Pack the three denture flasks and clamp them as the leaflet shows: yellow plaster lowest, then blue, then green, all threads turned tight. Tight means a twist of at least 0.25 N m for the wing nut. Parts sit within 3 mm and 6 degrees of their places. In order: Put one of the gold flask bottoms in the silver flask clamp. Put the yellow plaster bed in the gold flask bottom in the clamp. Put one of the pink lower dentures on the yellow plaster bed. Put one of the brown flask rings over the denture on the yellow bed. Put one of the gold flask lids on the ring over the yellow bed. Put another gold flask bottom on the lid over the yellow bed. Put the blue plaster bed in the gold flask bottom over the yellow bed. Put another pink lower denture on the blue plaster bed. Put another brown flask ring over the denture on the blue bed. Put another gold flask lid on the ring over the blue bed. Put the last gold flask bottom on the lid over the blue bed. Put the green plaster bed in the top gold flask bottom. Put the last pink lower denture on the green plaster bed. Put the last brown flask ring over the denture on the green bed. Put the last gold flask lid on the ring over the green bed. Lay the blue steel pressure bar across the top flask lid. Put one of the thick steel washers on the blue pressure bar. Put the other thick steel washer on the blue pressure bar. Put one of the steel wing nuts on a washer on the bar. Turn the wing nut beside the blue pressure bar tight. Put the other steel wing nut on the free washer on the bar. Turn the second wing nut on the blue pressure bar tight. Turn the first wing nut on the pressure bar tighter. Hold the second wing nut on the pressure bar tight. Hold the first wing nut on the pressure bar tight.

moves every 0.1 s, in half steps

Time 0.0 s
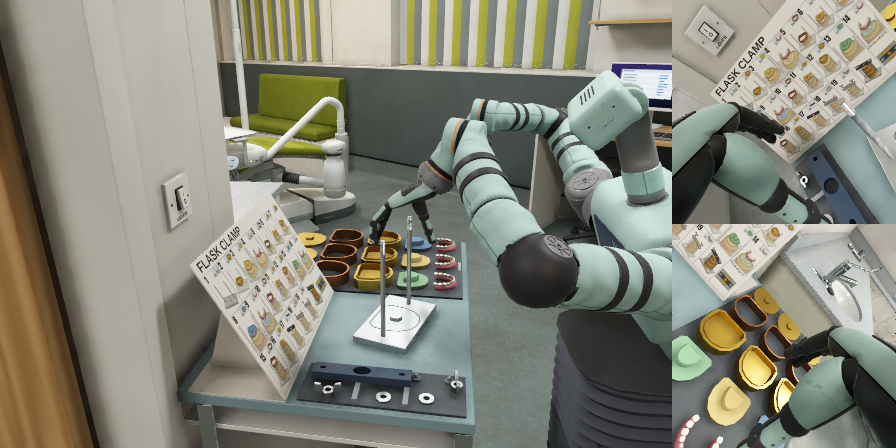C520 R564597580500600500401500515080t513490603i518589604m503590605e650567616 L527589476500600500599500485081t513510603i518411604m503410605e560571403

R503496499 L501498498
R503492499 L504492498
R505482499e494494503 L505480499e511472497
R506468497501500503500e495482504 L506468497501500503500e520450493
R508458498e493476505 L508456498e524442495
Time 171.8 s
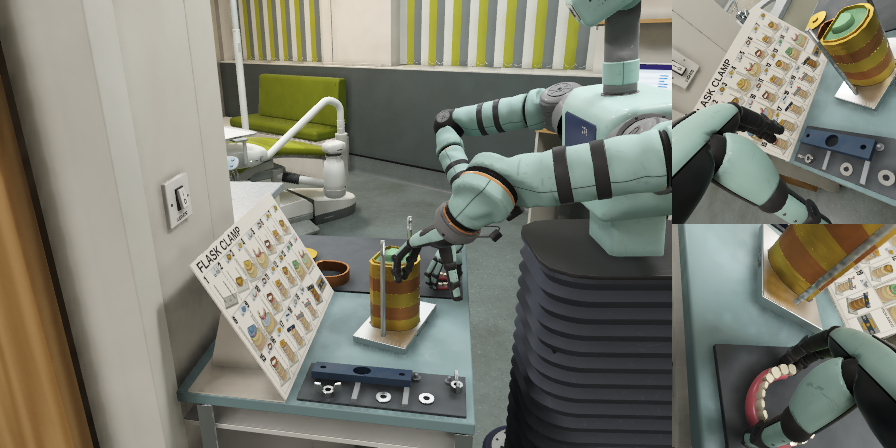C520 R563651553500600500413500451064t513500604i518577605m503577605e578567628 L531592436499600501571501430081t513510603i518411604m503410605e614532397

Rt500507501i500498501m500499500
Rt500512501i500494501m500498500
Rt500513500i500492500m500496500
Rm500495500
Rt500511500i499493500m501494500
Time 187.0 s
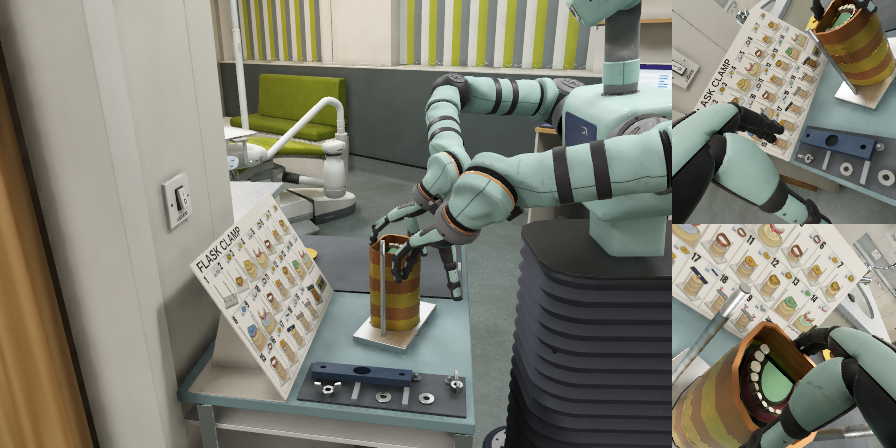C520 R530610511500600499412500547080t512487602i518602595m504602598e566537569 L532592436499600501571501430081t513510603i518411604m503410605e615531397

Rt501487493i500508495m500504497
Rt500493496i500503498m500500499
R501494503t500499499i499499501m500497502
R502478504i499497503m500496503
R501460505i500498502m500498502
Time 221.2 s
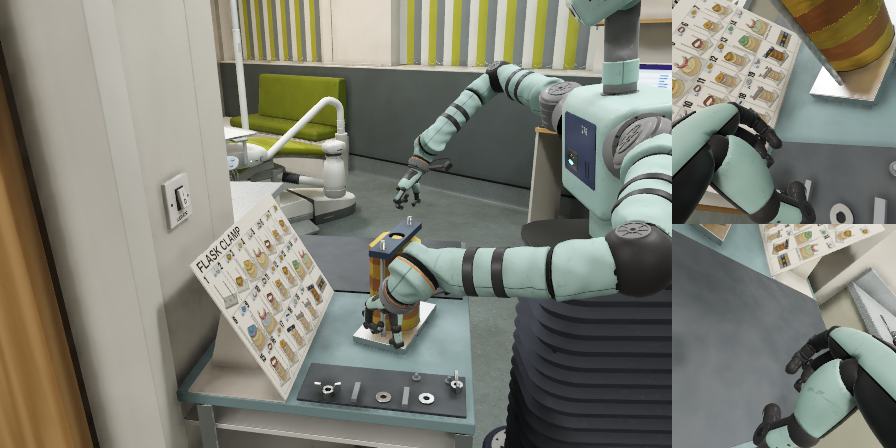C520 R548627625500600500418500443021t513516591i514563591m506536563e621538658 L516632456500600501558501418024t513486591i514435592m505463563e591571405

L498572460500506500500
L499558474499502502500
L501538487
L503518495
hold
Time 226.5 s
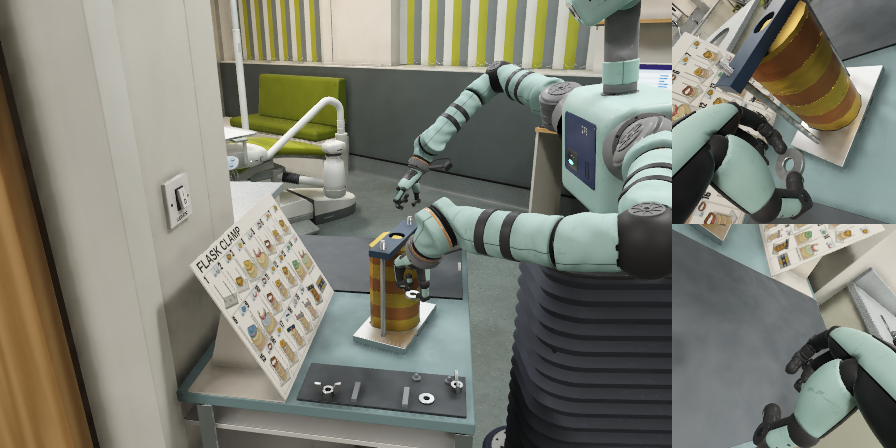C520 R548627625500600500418500443021t513516591i514563591m506536563e621538658 L532615475506600504555500417012t515478591i516445591m505462553e593563403

L535422571506500494500
L527424578505502496500
L518428582505502496500
L510432584504500493500
L503436587504500493500
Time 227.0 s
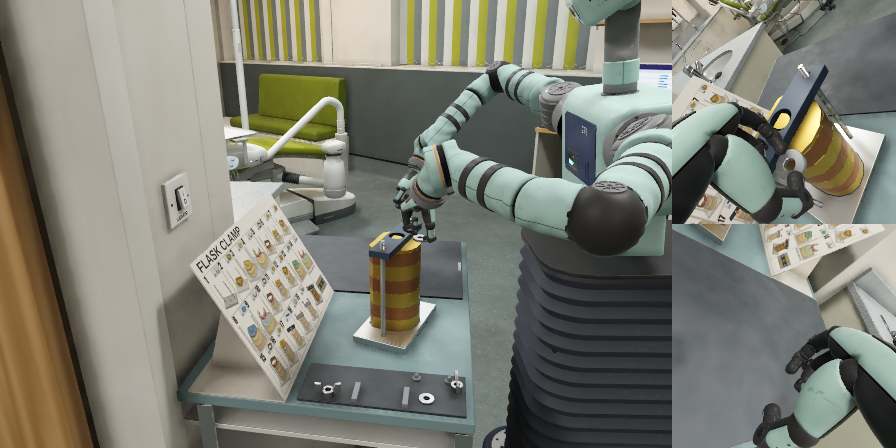C520 R548627625500600500418500443021t513516591i514563591m506536563e621538658 L537596497511599507555500416012t516478591i516445591m505462553e582557409

L502444593505500496500
L502452598505500496500
L502468598
L503490596503500499500
L504508578
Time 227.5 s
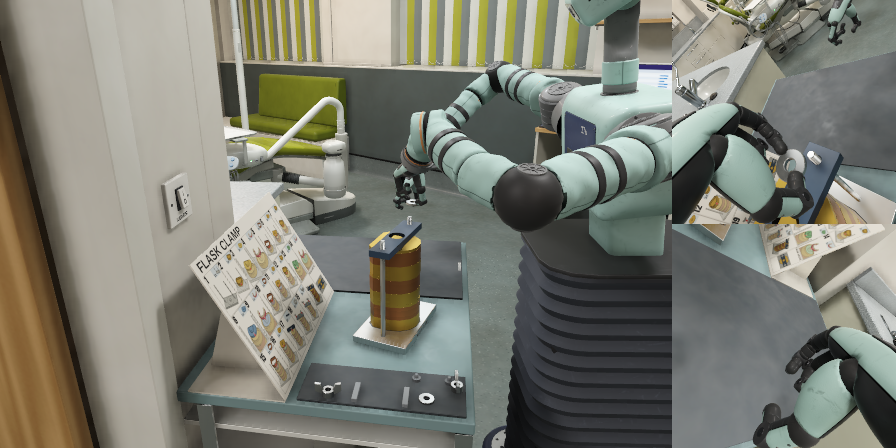C520 R548627625500600500418500443021t513516591i514563591m506536563e621538658 L537589524515599509555499416012t516478592i516445591m505462553e564556428

L503520550
L503520523
L502510504
hold
hold
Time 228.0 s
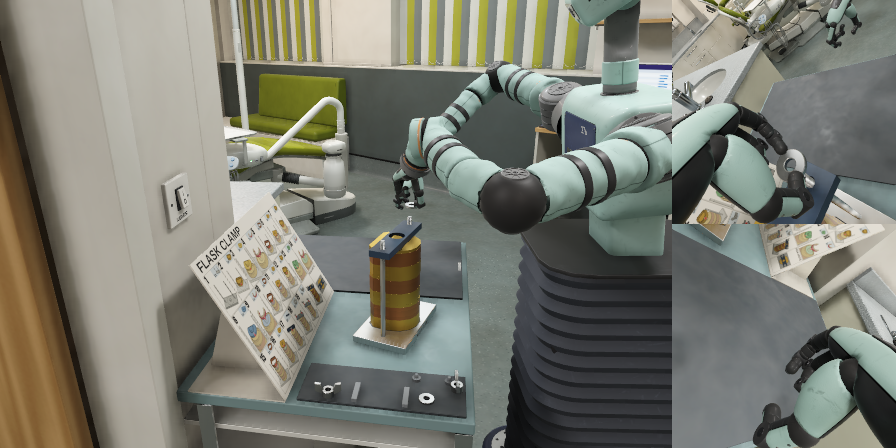C520 R548627625500600500418500443021t513516591i514563591m506536563e621538658 L537592529514599509555500416012t516478592i516445591m505462553e561559434

hold
hold
hold
L502498497
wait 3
L503508495498500496500
L504518493494500494500
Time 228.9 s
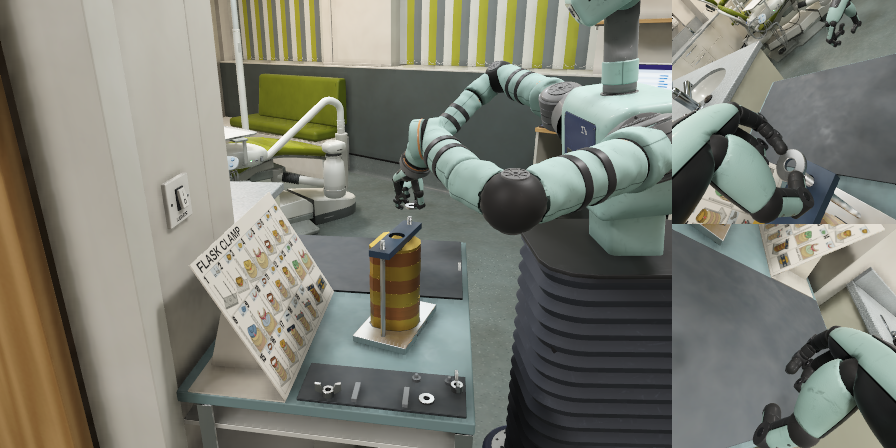C520 R548627625500600500418500443021t513516591i514563591m506536563e621538658 L537593529515598509555499416012t516479592i516445591m505462553e562559434

L503518495495500497500
L501512498497500498500
L498508499
L498506499t502480489i502517491
L498504499
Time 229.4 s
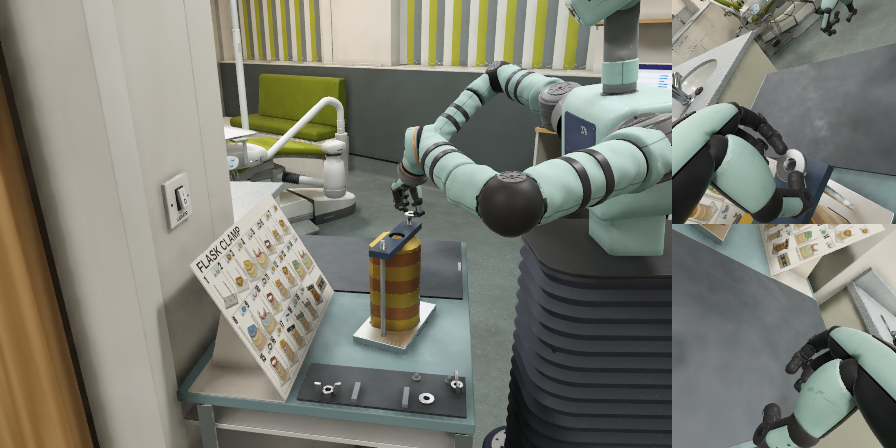C520 R548627625500600500418500443021t513516591i514563591m506536563e621538658 L537598529517598506555495416012t516479592i515445591m505462553e561560435

L497504501
L500502500
L503500499
L504500498
L504500498
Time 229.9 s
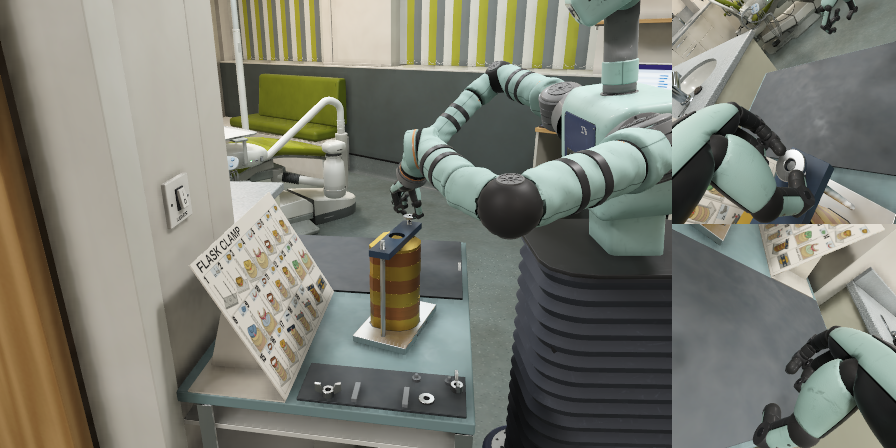C520 R548627625500600500418500443021t513516591i514563591m506536563e621538658 L536599529517598506555495416012t517478592i514445592m505462553e561561436

L501500498
L501498498
hold
hold
L504504498
L504510498t500481489
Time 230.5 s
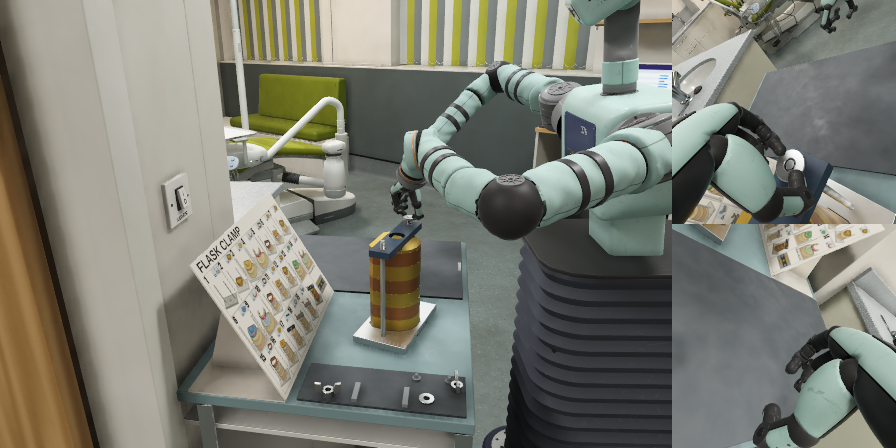C520 R548627625500600500418500443021t513516591i514563591m506536563e621538658 L536600529517598506555495417012t517478592i514445592m505462553e561562436

L501512498
L501510498
L502506497
hold
hold
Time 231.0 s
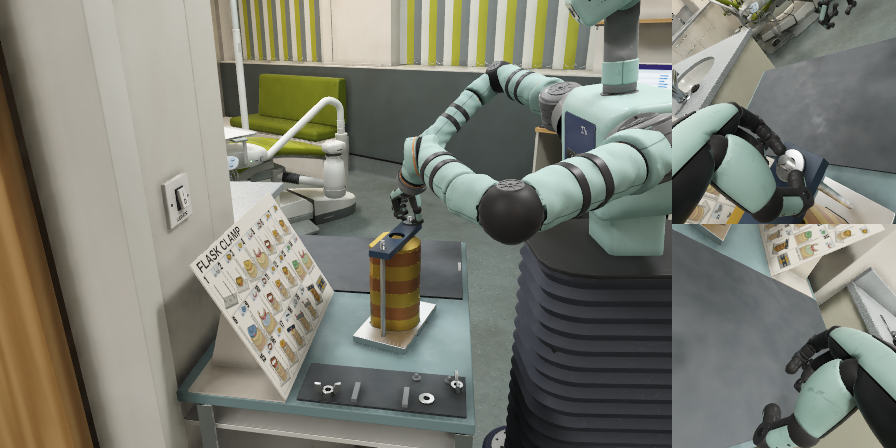C520 R548627625500600500418500443021t513516591i514563591m506536563e621538658 L536602529517598506555495416012t517478591i514445592m505462553e562564436

Lt500485492i503514493
Lt500495498i501505498
Lt500501500i500499500
Lt500502500
Lt500503500i499498500
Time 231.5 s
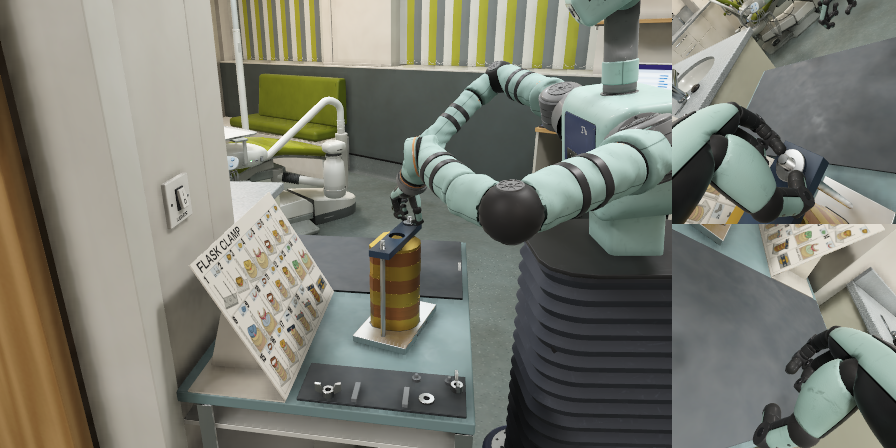C520 R548627625500600500418500443021t513516591i514563591m506536563e621538658 L536602529517598506555495417013t517479591i515444592m505462553e562564436

Lt500503500i499497500
Lt499506500i499493500m500500501
Lt498505500i499493500m500501504
Lt497503499m500500505
Lm500500505
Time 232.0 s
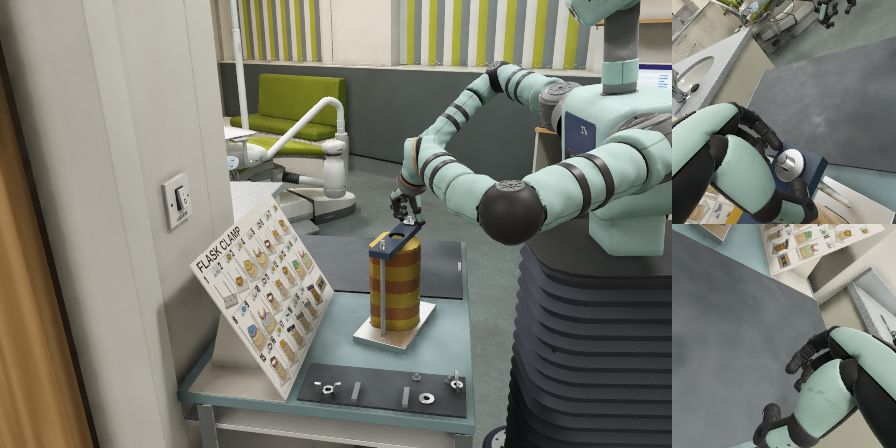C520 R548627625500600500418500443021t513516591i514563591m506536563e621538658 L536603529517598506555495416023t515485591i513437592m505463556e562564436

L503494499m500500505
L501476498m500501504
L500456496t500501500i500499500
L499446481500502500500
L497448461m500500501
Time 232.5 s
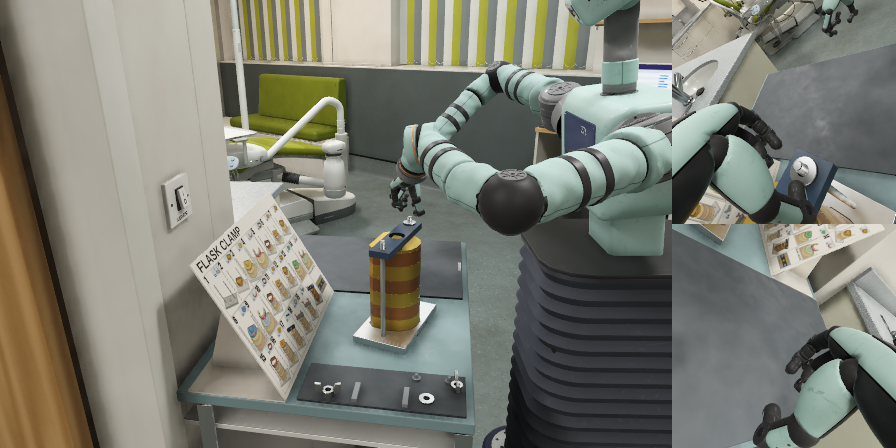C520 R548627625500600500418500443021t513516591i514563591m506536563e621538658 L536595527517598505554495416024t514486590i513435592m505464562e561559434

L498466432500506504500
L502486404499508506500
L510508395499508506500
L516526396497510505500
L516540401497510505500
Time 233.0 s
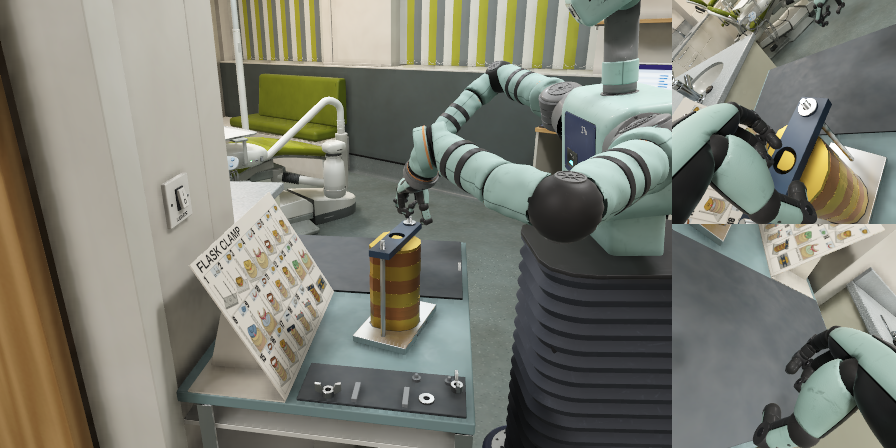C520 R548627625500600500418500443021t513516591i514563591m506536563e621538658 L537594503512599504549497413024t514486590i513435592m505463562e575556416

L512550403498510503500
L507558407498510503500
L501564413499510506500
L497568417499510506500
L494572418497510505500
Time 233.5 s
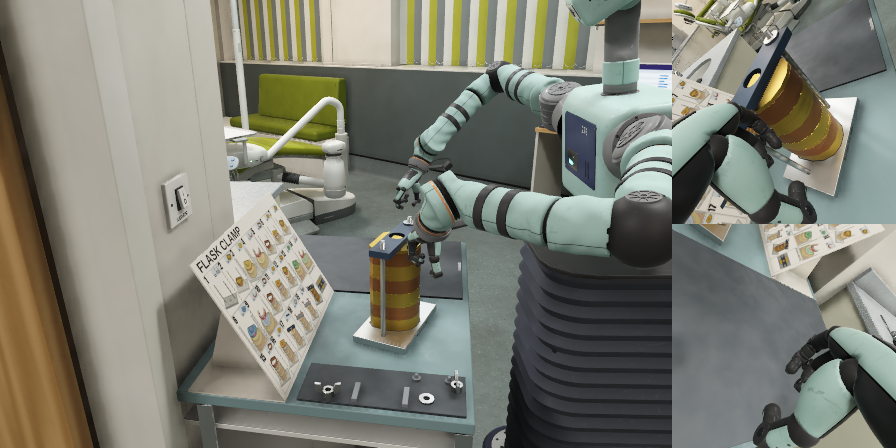C520 R548627625500600500418500443021t513516591i514563591m506536563e621538658 L537611478507600502540499408024t514486590i513435592m505463562e592559403

L493572420496510507500
L494572423498508508500
L494572423499508506500
L495574424499510506500
L494576430
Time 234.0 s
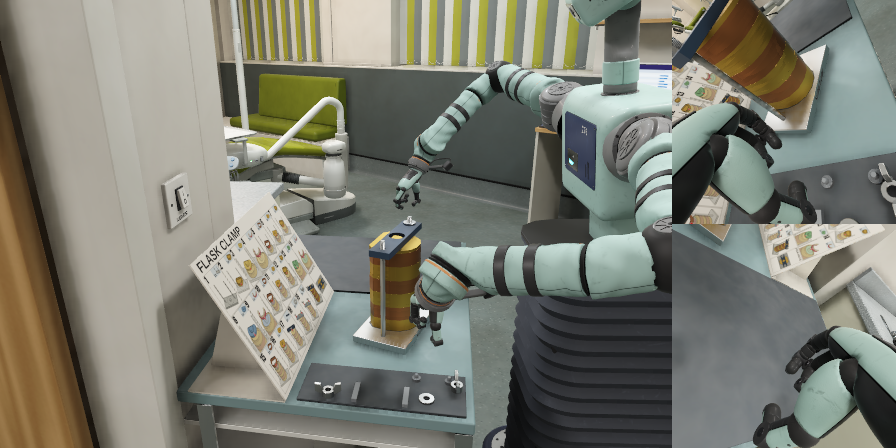C520 R548627625500600500418500443021t513516591i514563591m506536563e621538658 L535632457502600501532501405024t514486590i513435592m505463562e601567400

L494574441498504503500
L497560461
L499542481
L501522494
hold
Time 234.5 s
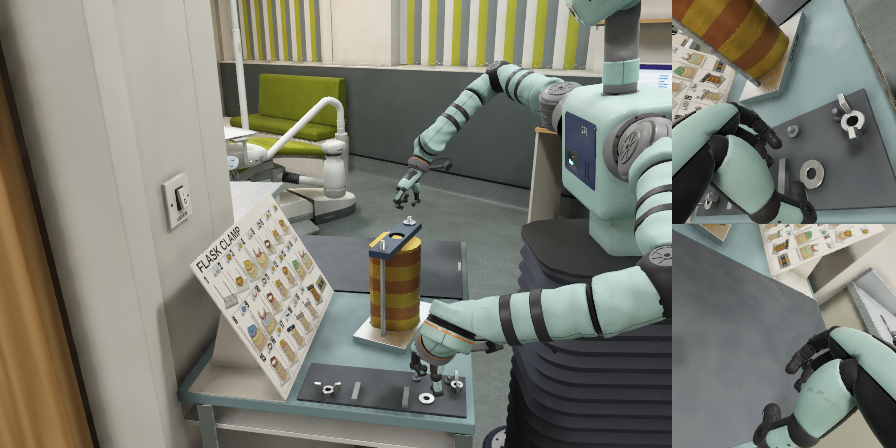C520 R548627625500600500418500443021t513516591i514563591m506536563e621538658 L534647447500600501530501405024t514486590i513435592m505463562e602576401

hold
hold
hold
hold
L501496503
hold
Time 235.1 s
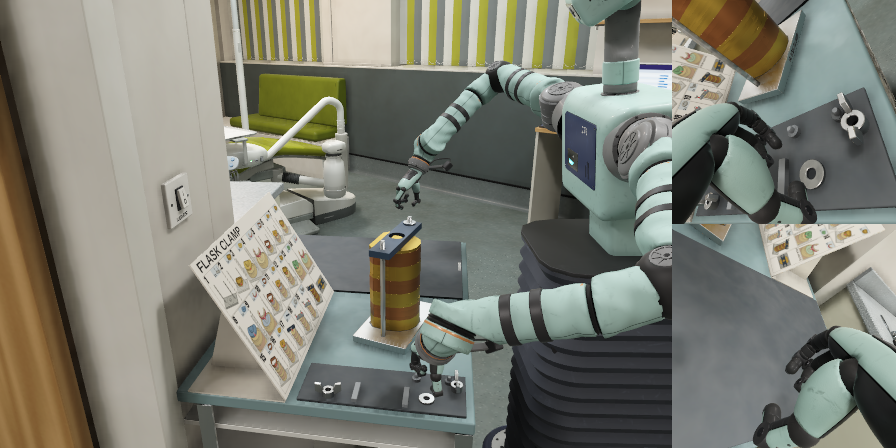C520 R548627625500600500418500443021t513516591i514563591m506536563e621538658 L534647447500600500530500405024t514486590i513435592m505463562e602576401

hold
L502496501
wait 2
L502508501
L502522501499498502500
L502532501
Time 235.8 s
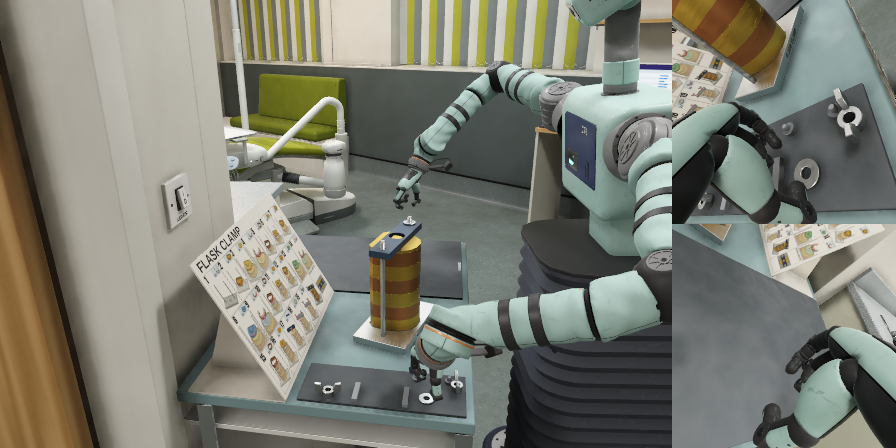C520 R548627625500600500418500443021t513516591i514563591m506536563e621538658 L534650448500600500531500405024t514486590i513435592m505463562e602578402

L501534498
L502528501
L503520499500500500500
hold
L503502499
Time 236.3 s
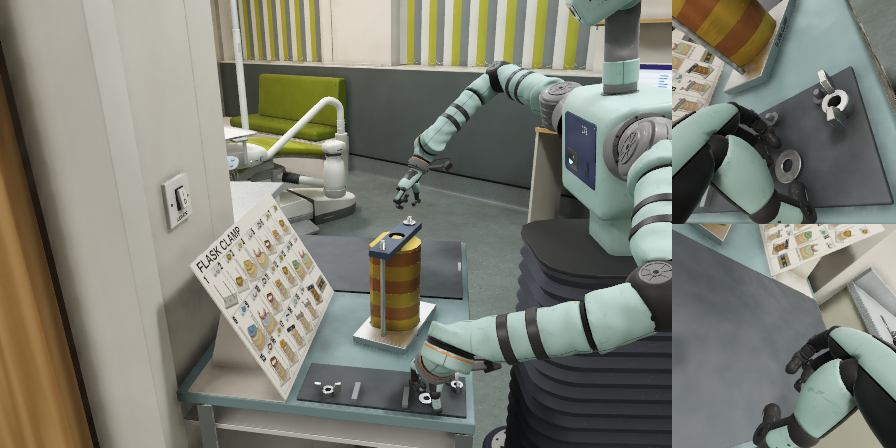C520 R548627625500600500418500443021t513516591i514563591m506536563e621538658 L534656448500600500531500405024t514486590i513435591m505463562e602582404

Lt500497500i500503500
Lt500495500i500505500
hold
hold
Li500504501
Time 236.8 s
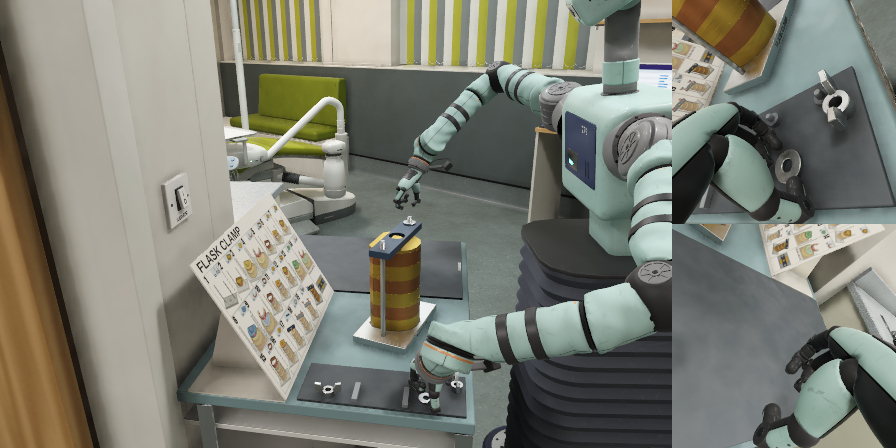C520 R548627625500600500418500443021t513516591i514563591m506536563e621538658 L534656448500600500531500405019t514482590i514438591m505463562e601583404

Li500504501
Lt500498500i500505501
Lt501497500i501505500
Li501505500
Lt501497500i501505500
Li500505500
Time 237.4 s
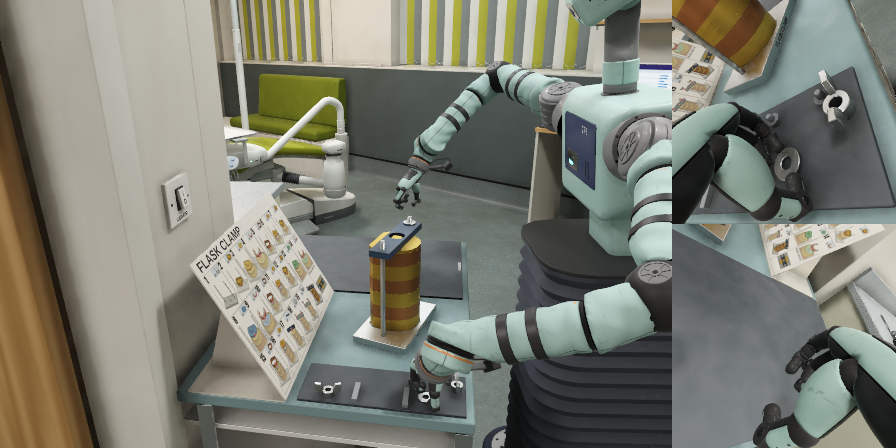C520 R548627625500600500418500443021t513516591i514563591m506536563e621538658 L534656448500600500531501405014t514479591i514442591m505463562e601583404

Lt500499499i500503499
Lt500492497i501509497m500500498
Lt501485494i503515493m500500497
Lt501483493i503516492
Lt502482492i504518491m500500497
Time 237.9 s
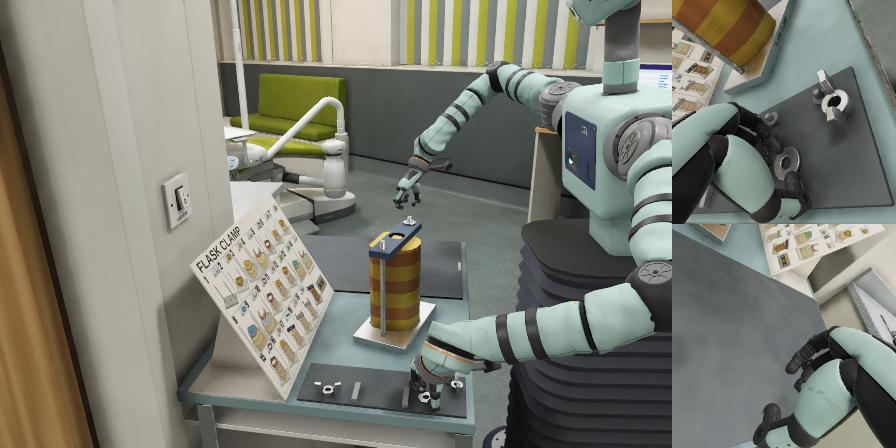C520 R548627625500600500418500443021t513516591i514563591m506536563e621538658 L534656448500600500531500405012t514478590i514443591m505463560e601583404

Lm500500497
hold
L501500498m500500497
L501498498
L501492498
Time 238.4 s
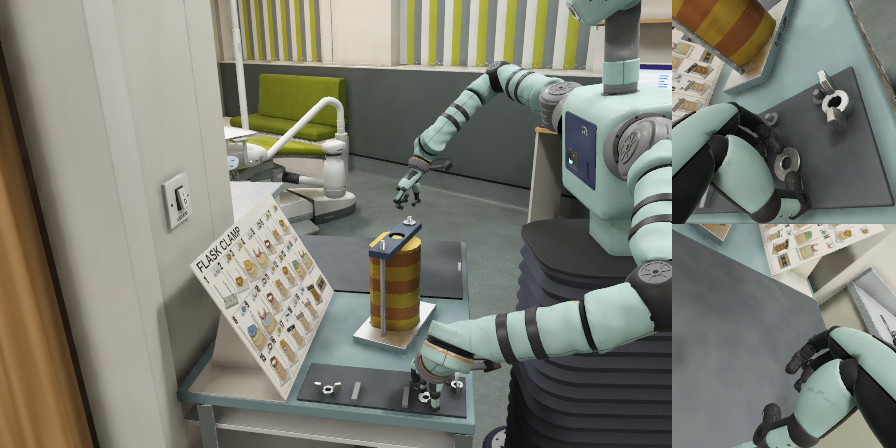C520 R548627625500600500418500443021t513516591i514563591m506536563e621538658 L534656448500600500531500405012t514478591i514444591m505463556e601582404

L501482498m500500498
L502466501
L501452505t502481490m500499498
L495432520501500498500
L491416536501500494500
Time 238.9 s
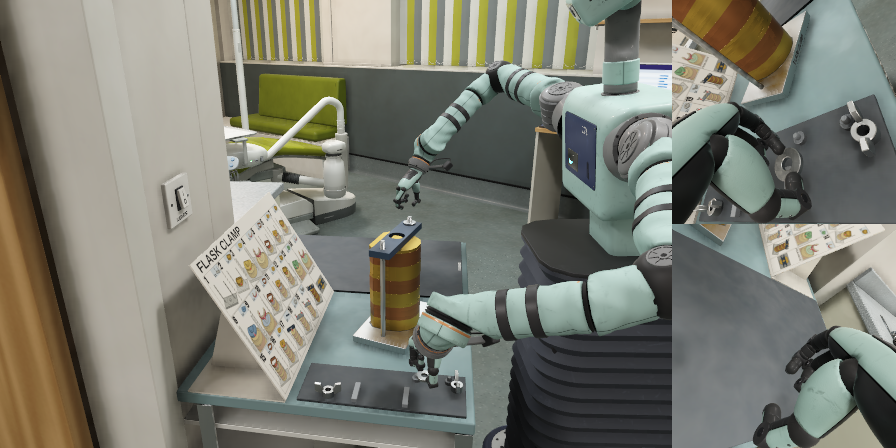C520 R548626625500600500418500443021t513516591i514563591m506536563e621538658 L533643451501600500531500405012t514478591i514444591m505462553e601576402

L488408546502500492500
L485406551504500493500
L484406553504500493500
L484406553502500492500
L484408556502500492500
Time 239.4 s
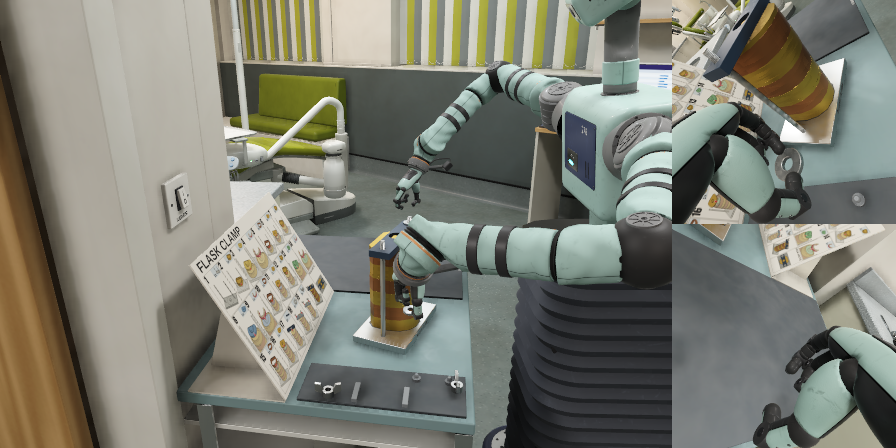C520 R548627625500600500418500443021t513516591i514563591m506536563e621538658 L528618465508600502532499405012t514478591i515444591m505462553e592566403

L484408556504500493500
L484408556504500493500
L484408556504500493500
L481414561504500493500
L480424567503500495500
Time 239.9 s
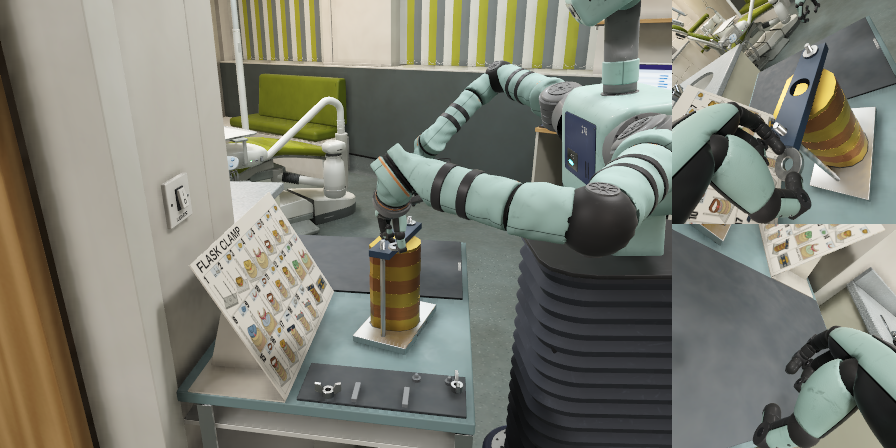C520 R548627625500600500418500443021t513516591i514563591m506536563e621538658 L523594482515599505532500405012t514478591i515444591m505462553e580558411

L479450573502500497500e446482550
L479478573
L485502554
L493518528502500501500
L498516511
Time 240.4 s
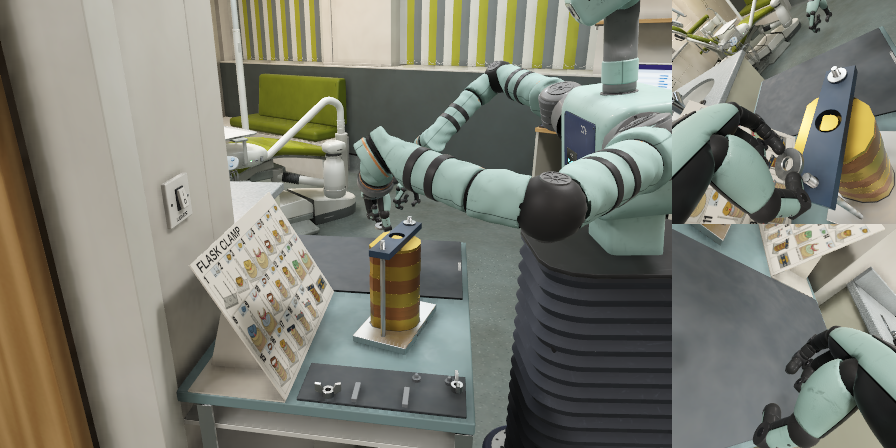C520 R548627625500600500418500443021t513516591i514563591m506536563e621538658 L518592496517598505531500405012t514478591i515444591m505462553e570557421

hold
hold
hold
hold
Lt503481489i503517492
L502498497
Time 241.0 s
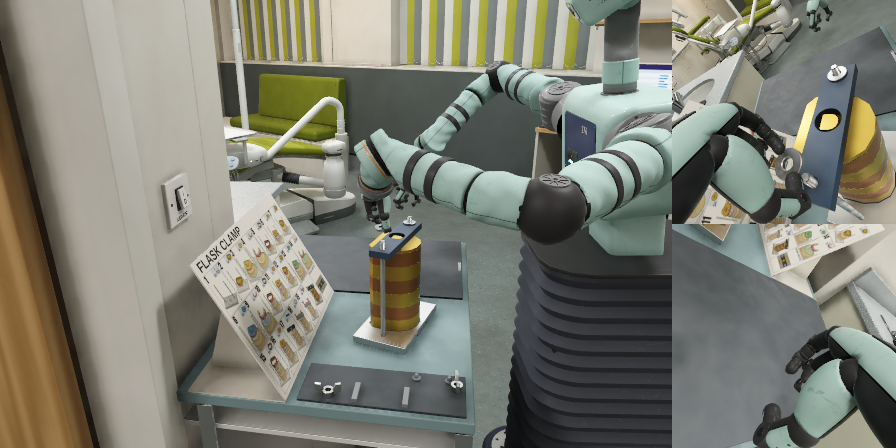C520 R548627625500600500418500443021t513516591i514563591m506536563e621538658 L518592496516599506531500405012t514478591i515444591m505462553e570558422

hold
hold
hold
L506508494499500506500
L509520492497500510500
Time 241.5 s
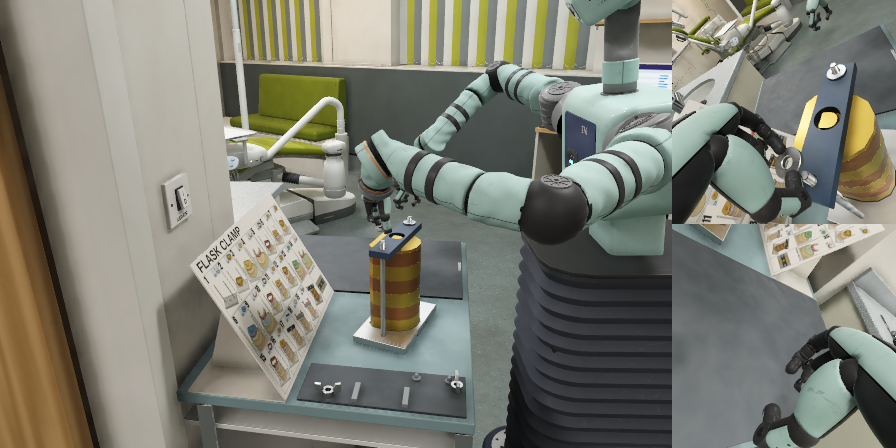C520 R548627625500600500418500443021t513516591i514563591m506536563e621538658 L519594496514599505532501405012t515477591i515443592m505462553e570558421

L508520493498500508500
L505516496499500506500t502482490i503518489
L500510500
L498506503
L498504503
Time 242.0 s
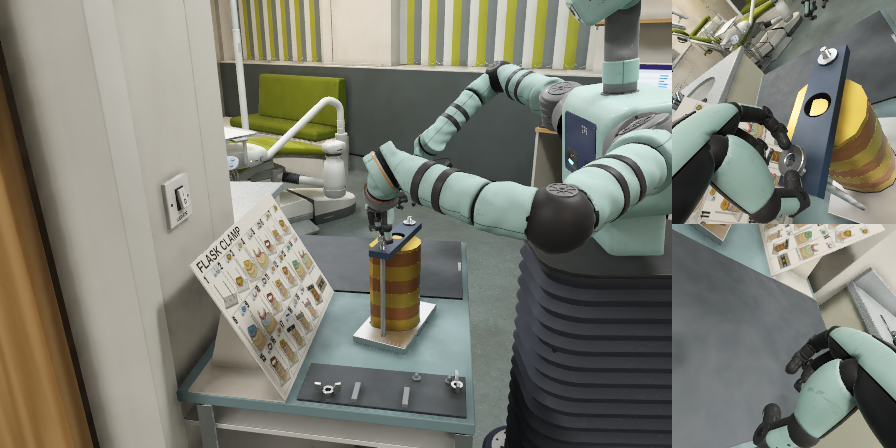C520 R548627625500600500418500443021t513516591i514563591m506536563e621538658 L519598495510599504532501405011t514476590i522444592m505462553e572561420

L499504502
L500504500
L501504498
L501504498t505482491i496518490
L501506498
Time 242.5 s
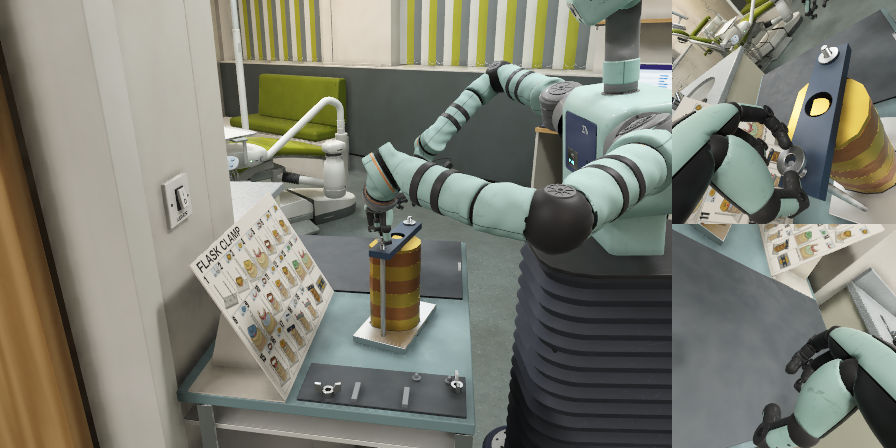C520 R548627625500600500418500443021t513516591i514563591m506536563e621538658 L519599496509599504531501405011t514476590i520444592m505462553e571561420

hold
L501502498
Li504519488
hold
Lt501486496i505520487
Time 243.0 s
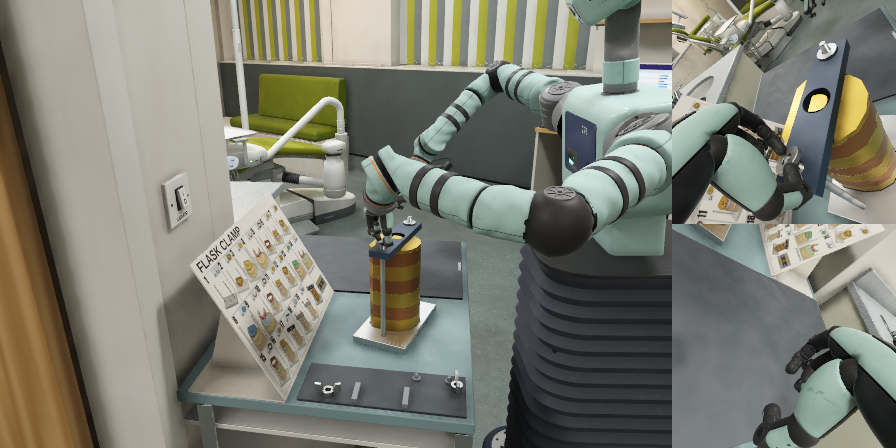C520 R548627625500600500418500443021t513516591i514563591m506536563e621538658 L518600495510599504531501405008t518473587i515444594m505462553e571562420

L503504502
L503512502
L502518501
L502522501
L502524501t499485496
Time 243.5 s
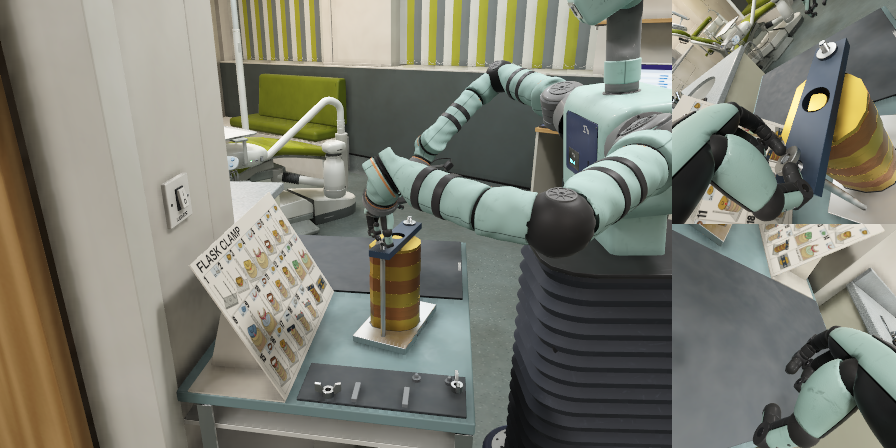C520 R548626625500600500418500443021t513516591i514563591m506536563e620538658 L518600495509599505532502405008t518474586i514444593m505462553e571562420

hold
hold
L502514501
L503508499
L503502499
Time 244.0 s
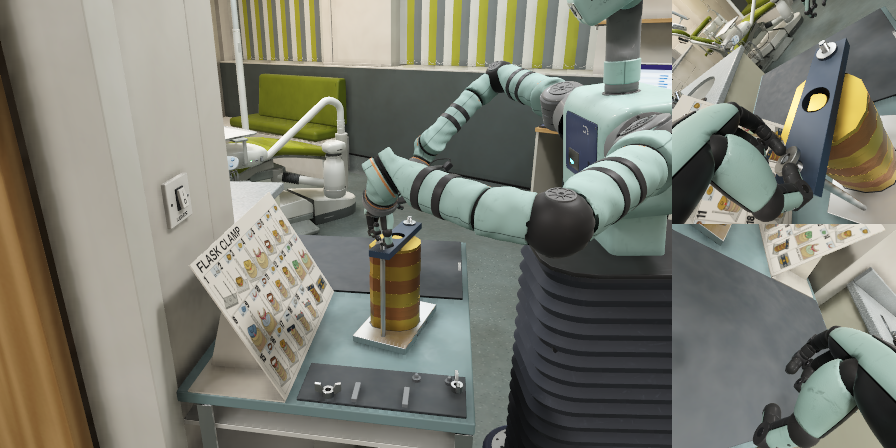C520 R548627625500600500418500443021t513516591i514563591m506536563e620538658 L518600495509599505531501405008t518474586i514444593m505462553e571562420

L503498499t499489497i503516491
L503498499t500496499i501506497
Lt500501500i500500499
Lt500502500i500499500
L502498501t500503501i500498500
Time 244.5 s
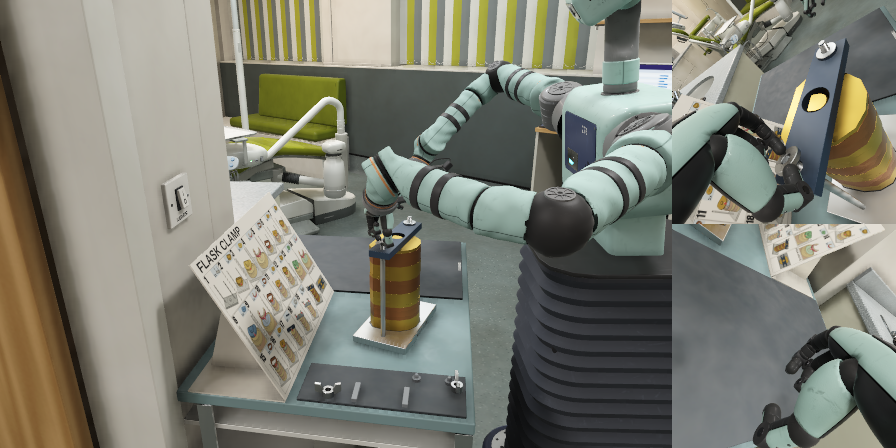C520 R548627625500600500418500443021t513516591i514563591m506536563e621538658 L519600495510599504531501405010t518475586i514443593m505462553e572562420

Lt500503500i500497500
Lt499506501i499493499m500500501
Lt497507502m500501505
Lt496508503i499497499m500500505
Lt498504502i500500499m500500505
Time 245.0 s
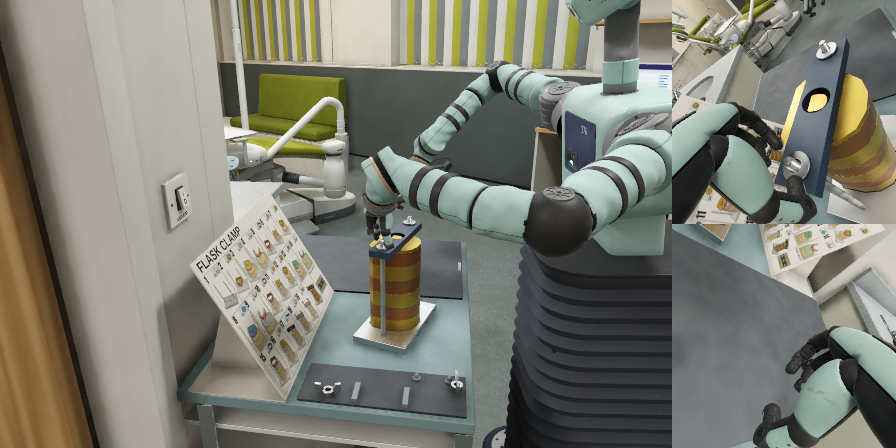C520 R548627625500600500418500443021t513516591i514563591m506536563e621538658 L518600496510599504531501405022t515484589i513437592m505463557e571562420

Lt499501502m500500505
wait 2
Lt499500500m500500501
hold
L503496499
L503486499
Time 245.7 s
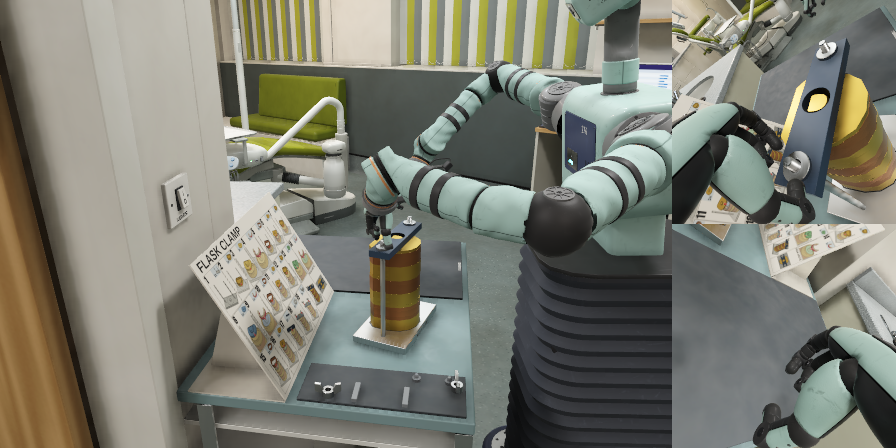C520 R548627625500600500418500443021t513516591i514563591m506536563e621538658 L518600496510599504531501405021t513484590i514437591m505463562e571562420

L501474498
L501466498
L503466499
L503478499
hold
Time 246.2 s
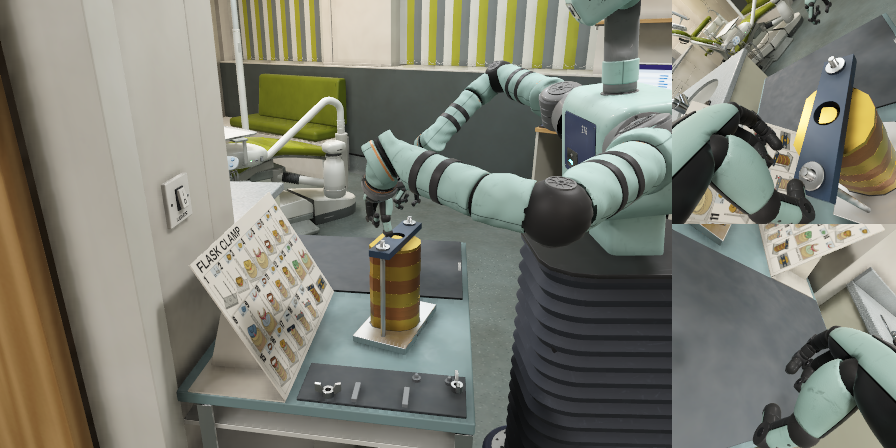C520 R548627625500600500418500443021t513516591i514563591m506536563e621538658 L518593496510599504532501405021t513484590i514437591m505463562e571558420

hold
L503496499
Lt501501503i500497505m500500504
Lt501508510i500489511m499499517
Lt501518514i501480513m498482536
Lt501523510i503478507m498454538
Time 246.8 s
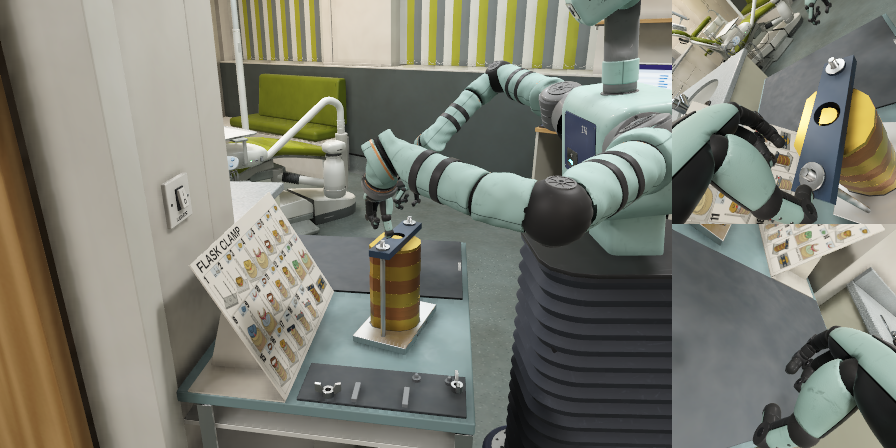C520 R548627625500600500418500443021t513516591i514563591m506536563e621538658 L518593496510599504531501405035t514492600i513425603m504462580e571558420

Lt500518504i505486502m499454526
Lt498509499i504494499m500467508
Lt498504499m500483500
Lm500491499
hold
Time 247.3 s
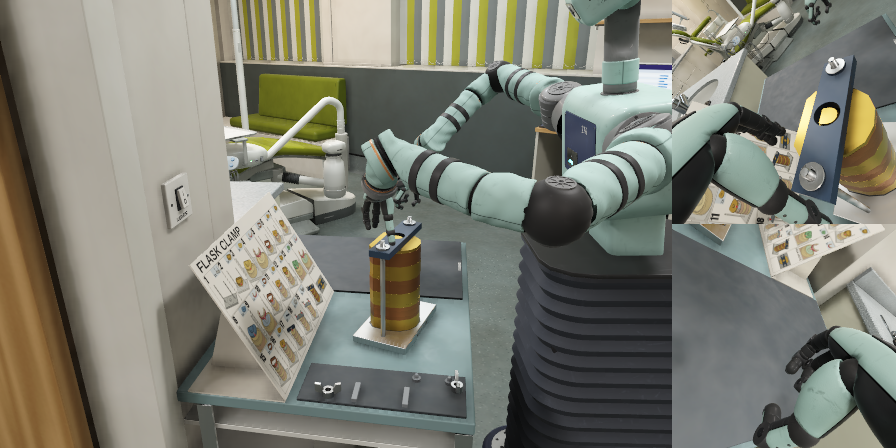C520 R548627625500600500418500443021t513516591i514563591m506536563e621538658 L518593496510599504531501405081t513510603i518414605m503412605e571558420

Li500497499
L502496497t500498501i500501500m500503500
L507484492500504500500t500492501i500507500m500509500
L513474485500510500500t500489501i500510500m500512500
L519476474500518500500t500489501i500508499m500512500
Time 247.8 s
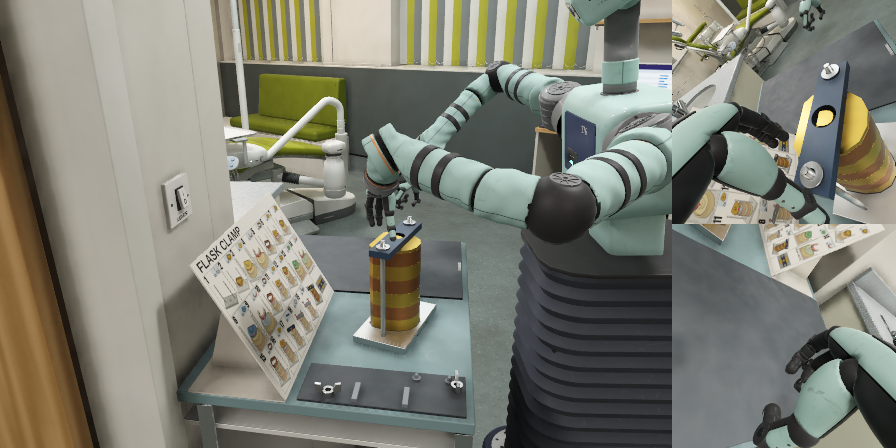C520 R548627625500600500418500443021t513516591i514563591m506536563e621538658 L520590493510599503526501403069t513503604i518423606m503420605e572557419

L523486467499526502500t500491500i500508499m500512500
L524498466499532502500t500494499i500511500m500512500
L526504467500534500500t500497498i500512500m500512500
L525510468500536500500t500493499i500505500m500505500
L522516469500536500500t500489500i500504500m500505500
